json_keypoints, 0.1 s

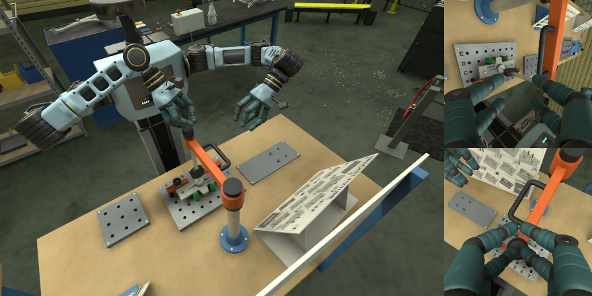R 436 4 411, 49 29 -82, 51 -86 0, 1, tips 19 -7 130, 19 10 130, -19 10 130, -19 -7 130. L 501 173 368, 0 -71 -71, 0 -71 71, 34, tips 19 25 131, 19 -25 131, -19 -25 131, -19 25 131. Base. Camera 939 -170 862, -58 33 -74, 54 84 -5
{"right": {"points": [376.9, -31.0, 509.7, 430.4, 12.9, 411.0, 441.1, -5.2, 411.0], "thumb": [18.9, -7.3, 130.4], "index": [18.6, 9.9, 130.2], "middle": [-18.6, 10.1, 130.3], "ring": [-18.6, -6.9, 129.8]}, "left": {"points": [501.4, 257.6, 453.3, 501.4, 153.7, 387.4, 501.4, 192.0, 349.3], "thumb": [18.6, 25.2, 131.0], "index": [18.6, -25.1, 131.2], "middle": [-18.6, -25.2, 131.0], "ring": [-18.6, 25.1, 131.2]}, "base": [0.0, 0.0, 0.000]}

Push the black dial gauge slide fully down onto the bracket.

{"right": {"points": [364.5, -46.7, 553.9, 405.7, 18.3, 455.5, 441.2, -41.7, 455.4], "thumb": [18.9, -35.3, 131.4], "index": [18.6, 34.9, 131.2], "middle": [-18.6, 34.1, 131.2], "ring": [-18.6, -33.9, 130.8]}, "left": {"points": [501.4, 257.3, 454.4, 501.4, 153.5, 388.5, 501.5, 191.7, 350.4], "thumb": [18.6, 24.8, 131.2], "index": [18.6, -24.9, 131.3], "middle": [-18.6, -24.8, 131.0], "ring": [-18.6, 25.2, 131.1]}}
